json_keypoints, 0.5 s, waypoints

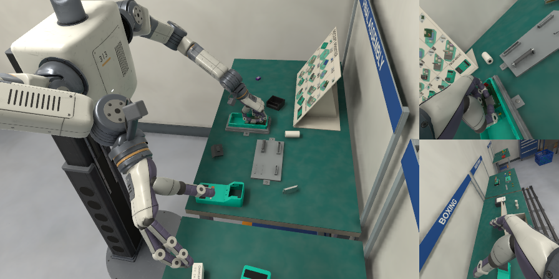R 490 -462 503, 83 4 -56, -11 -97 -23, 96, tips 15 -12 123, 21 106 124, 4 106 125, -13 107 122, -28 104 102. L 471 366 28, -7 4 -100, -100 -3 7, 9, tips 18 -30 106, 18 -63 108, 6 -45 63, -10 -43 56, -22 -42 51. Camera 618 -739 961, -23 70 -68, 97 22 -9
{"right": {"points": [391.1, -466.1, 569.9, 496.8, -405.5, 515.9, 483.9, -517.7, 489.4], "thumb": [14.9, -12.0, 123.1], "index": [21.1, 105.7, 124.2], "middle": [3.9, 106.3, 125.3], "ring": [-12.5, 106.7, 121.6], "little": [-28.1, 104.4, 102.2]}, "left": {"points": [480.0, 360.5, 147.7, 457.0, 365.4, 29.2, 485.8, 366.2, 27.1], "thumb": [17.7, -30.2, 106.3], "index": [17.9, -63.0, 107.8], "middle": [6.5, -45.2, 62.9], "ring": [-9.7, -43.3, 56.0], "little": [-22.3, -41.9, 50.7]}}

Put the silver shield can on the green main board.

{"right": {"points": [391.2, -466.0, 569.9, 496.9, -405.4, 515.9, 484.0, -517.6, 489.4]}, "left": {"points": [480.2, 360.5, 147.4, 453.4, 365.3, 29.2, 489.7, 366.3, 26.6], "thumb": [17.5, -24.9, 106.3], "index": [17.8, -68.4, 107.8], "middle": [6.5, -44.7, 65.9], "ring": [-9.7, -41.8, 58.0], "little": [-21.8, -40.9, 53.2]}}
